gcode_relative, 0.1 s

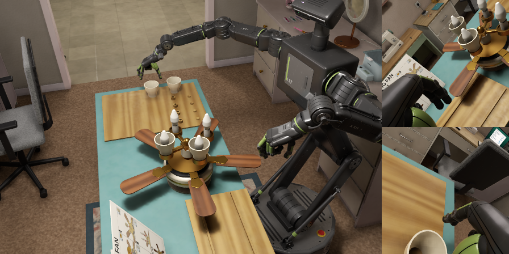R 512 -671 129, 0 1 -100, 86 -50 -1, 92, tips 15 -8 124, 24 97 127, 6 102 125, -10 40 66, -22 39 60. L 433 344 368, 0 0 -100, -82 57 0, 48, tips 15 -15 124, 24 -78 125, 6 -79 126, -9 -40 66, -22 -39 60. Base. Camera 1033 1063 1220, -31 -71 -63, -91 42 -4

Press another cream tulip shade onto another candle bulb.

T1 G91 G1 X-0.1 Y-0.1 Z-1.0 A0.0 B0.0 C0.0 S92.5
T2 G91 G1 X0.0 Y0.0 Z0.0 A0.0 B0.0 C0.0 S48.6
